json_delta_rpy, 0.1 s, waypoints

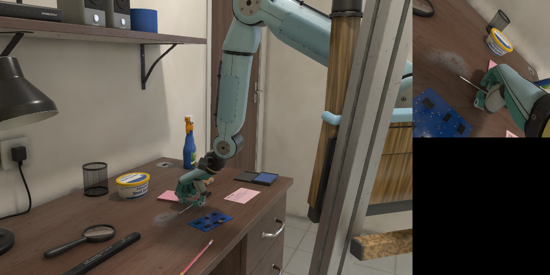R 615 331 7, 0 0 -100, 70 71 0, 5, tips 18 32 105, 18 61 106, 6 43 73, -10 40 65, -21 39 59. Camera -400 584 450, 94 -28 -21, -28 -96 1

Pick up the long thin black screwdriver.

{"arm": {"position": {"x": 0.0, "y": -0.1, "z": -10.2}, "grip": 0.11, "thumb": {"thumb_x": 0.0, "thumb_y": -2.8, "thumb_z": 1.4}, "index": {"index_x": -0.6, "index_y": 3.8, "index_z": 2.2}, "middle": {"middle_x": -0.1, "middle_y": -0.5, "middle_z": 1.3}, "ring": {"ring_x": 0.5, "ring_y": 0.0, "ring_z": 1.1}, "little": {"little_x": 0.4, "little_y": 0.0, "little_z": 1.9}}}
